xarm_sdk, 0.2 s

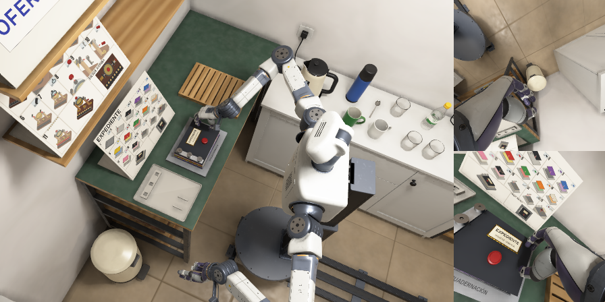R 515 -300 110, 0 0 -100, 97 -22 0, 44, tips 15 17 125, 24 76 125, 6 76 125, -10 40 66, -21 39 60. L 463 403 160, 95 -3 -31, 31 1 95, 10, tips 15 -34 124, 24 -59 125, 7 -60 125, -10 -40 66, -21 -39 59. Camera 398 645 1703, -1 -46 -89, -98 -17 10
right.set_servo_cartesian([514.6, -300.3, 110.1, -180.0, -0.2, 77.0])
right.set_gripper_position(393)
right.move_thumb(15.2, 16.8, 124.7)
right.move_index(24.1, 76.3, 125.4)
right.move_middle(6.2, 76.0, 125.0)
right.move_ring(-9.7, 40.3, 66.1)
right.move_little(-21.2, 38.9, 59.7)
left.set_servo_cartesian([462.7, 402.9, 159.6, 107.9, 1.1, 88.7])
left.set_gripper_position(88)
left.move_thumb(15.2, -34.4, 124.4)
left.move_index(23.5, -59.1, 125.1)
left.move_middle(6.6, -59.6, 125.1)
left.move_ring(-10.0, -40.3, 65.6)
left.move_little(-21.2, -38.9, 59.3)

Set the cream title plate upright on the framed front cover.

right.set_servo_cartesian([511.5, -300.3, 126.1, -180.0, -0.2, 77.0])
right.set_gripper_position(665)
right.move_thumb(15.2, -0.2, 124.7)
right.move_index(24.1, 94.3, 125.4)
right.move_middle(6.2, 94.0, 125.0)
right.move_ring(-9.8, 40.4, 66.2)
right.move_little(-20.7, 39.3, 59.9)
left.set_servo_cartesian([462.5, 402.8, 159.6, 107.9, 1.1, 88.7])
left.set_gripper_position(392)
left.move_thumb(15.2, -14.4, 124.4)
left.move_index(23.5, -79.1, 125.1)
left.move_middle(6.6, -79.6, 125.1)
left.move_ring(-10.1, -40.2, 65.4)
left.move_little(-20.9, -38.9, 59.4)
